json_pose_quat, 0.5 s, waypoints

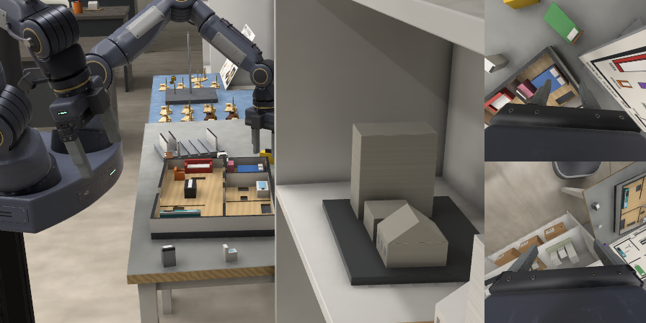R 369 -370 339, 19 20 -96, 0 98 21, 110. L 491 396 98, 0 0 -100, 91 -42 0, 54. Base. Camera 888 -1392 709, -24 91 -33, 97 25 -2
{"right": {"position": [0.369, -0.370, 0.339], "rotation": [0.095, 0.009, 0.990, 0.104], "gripper": 0.110}, "left": {"position": [0.491, 0.396, 0.098], "rotation": [0.001, 0.842, 0.540, -0.001], "gripper": 0.054}, "base": [0.000, 0.000, 0.000]}

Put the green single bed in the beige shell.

{"right": {"rotation": [0.090, 0.011, 0.991, 0.101]}, "left": {"position": [0.513, 0.466, 0.088], "rotation": [0.000, 0.635, 0.772, 0.002]}}
